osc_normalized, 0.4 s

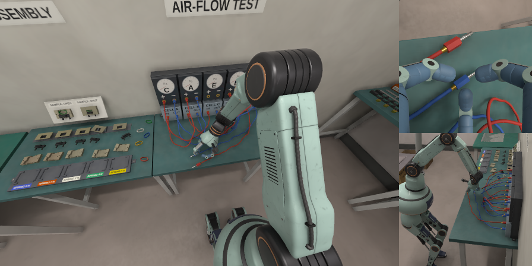R 369 144 48, -28 55 -79, 60 74 30, 26, tips 0 -21 133, 18 11 133, -18 11 133. Base. Head -10 54. Camera 46 197 693, 58 -10 -81, -17 -98 0

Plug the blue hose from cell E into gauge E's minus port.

[0.082, 0.070, -0.080, 0.021, -0.024, -0.255, 0.69, 0.000, 0.014, -0.012, -0.023, -0.012, -0.016, 0.023, -0.013, -0.016, 0.000, 0.000, 0.000, 0.000, 0.000]
